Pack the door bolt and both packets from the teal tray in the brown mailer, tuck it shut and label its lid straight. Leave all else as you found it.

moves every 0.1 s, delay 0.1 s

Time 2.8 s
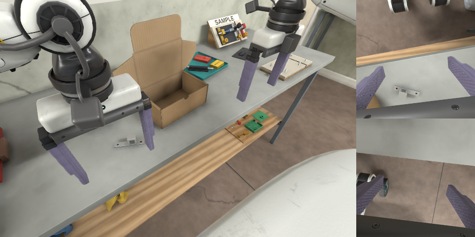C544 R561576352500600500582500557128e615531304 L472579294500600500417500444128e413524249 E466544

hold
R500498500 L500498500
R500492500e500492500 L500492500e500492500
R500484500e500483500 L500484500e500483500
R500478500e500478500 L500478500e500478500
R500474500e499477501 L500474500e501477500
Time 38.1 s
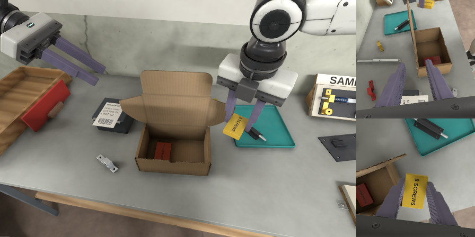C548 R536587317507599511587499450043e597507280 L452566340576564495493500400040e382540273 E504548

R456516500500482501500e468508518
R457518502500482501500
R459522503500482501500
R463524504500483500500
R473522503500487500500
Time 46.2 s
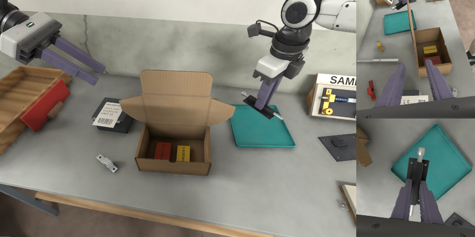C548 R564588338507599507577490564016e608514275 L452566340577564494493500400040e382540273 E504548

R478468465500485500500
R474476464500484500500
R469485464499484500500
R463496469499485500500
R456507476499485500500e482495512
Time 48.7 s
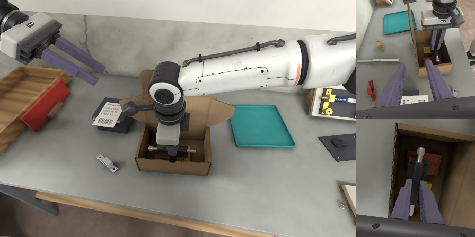C548 R498619315501600509507491599016e568528293 L452566340576564495493500400040e382540273 E504548

R501518500
R500515500500500500510
R500509500500500500509
hold
hold
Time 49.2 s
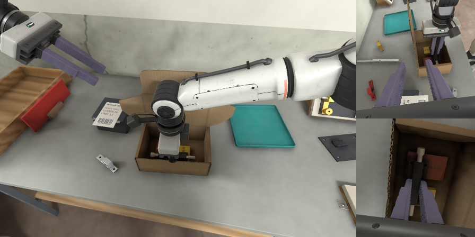C548 R498625315501600509507491599026e566531293 L452566340576564495493500400040e382540273 E504548

hold
hold
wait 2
R500491500
R500480500
R500467500
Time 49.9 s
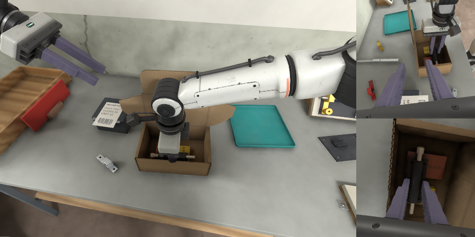C548 R498621315501600509507491599025e567529293 L452566340576564495493500400040e382540273 E504548

R500458499
R502453499500500502500e512474495
R506453498500500505540e522475493
R516458494500500511540e544481488
R527464491500499515540e565491481
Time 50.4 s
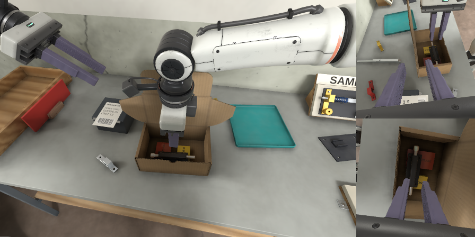C548 R502597314492599510507491599025e580517289 L452566340577564495493500400040e383540273 E504548

R534467492500499517540
R536470494500499518540
R537472498500499518535
R539474502500498517500
R539477510500498517500
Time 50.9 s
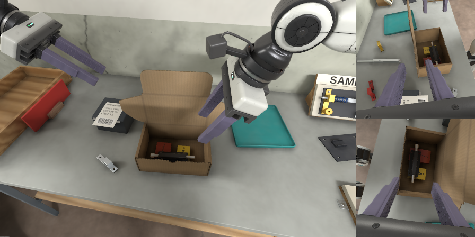C548 R520582312462592511508492599077e610520275 L452566340577564495493500400040e382540273 E504548

R537480518499499517500
R533486529499499517500e521516476
R528492537500499517500
R522498542500499517500
R517503544500499517500
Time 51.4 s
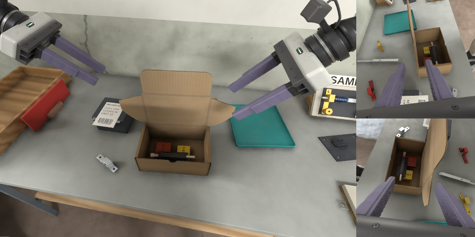C548 R538573326434575509508495600083e626530260 L452566340576564495493500400040e382540273 E504548

R513509545501500517500
R509513545501500517500
R505520541500500517500e476526524
R501528535500500517500e470534525
R494536521501500517500e472543515
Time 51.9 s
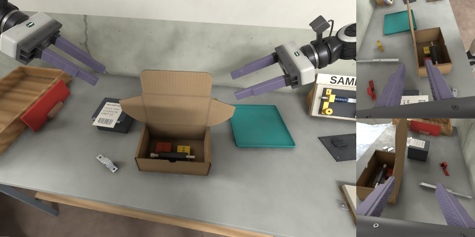C548 R543582351411546507507499600083e614548272 L452566340576564495493500400040e382540273 E504548

R488539507501500517500e475546506
R486531499501500513500e481538500
R486520497500500508500e486527498
R491509499500500504500
R497503500
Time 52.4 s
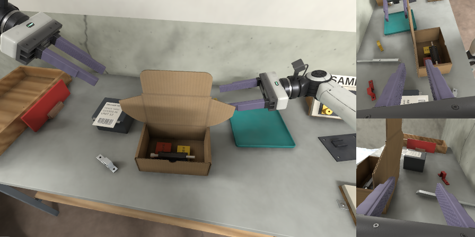C548 R537596352404526506507500600083e604565274 L452566340576564495493500400040e382540273 E504548

hold
hold
L509503499
L519507498
L530513498
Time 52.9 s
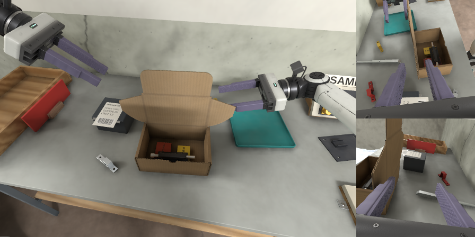C548 R537596352404526506507500600083e604565274 L456568340576564495493500400040e383541273 E504548

L537518498
L537522497
L532525497
L529528497
L527529498
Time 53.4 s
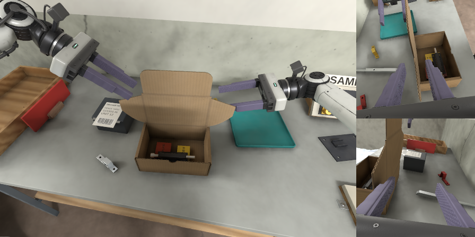C548 R537596352404526506507500600083e604565274 L474580338576564494493500400040e387547277 E504548

L527529499
L526528498500499500490
L521523498
L514516499
L507508500
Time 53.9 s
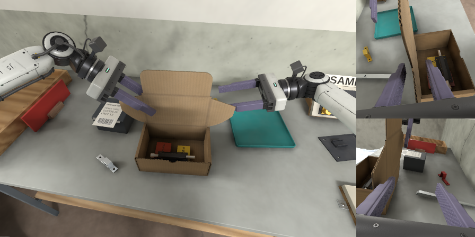C548 R537596352404526506507500600083e604565274 L486593338576564495493500400040e391552280 E504548

hold
L500500500
L500500500500500500470
hold
hold
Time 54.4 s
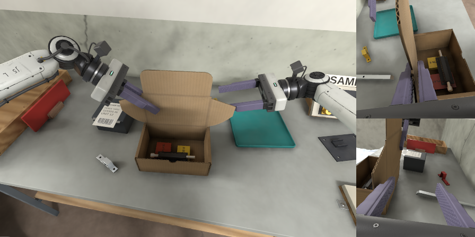C548 R537596352404526506507500600083e604565274 L487594338576564495493500400003e392553280 E504548

hold
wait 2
R502500492
R503500483
R501500476
R495499473
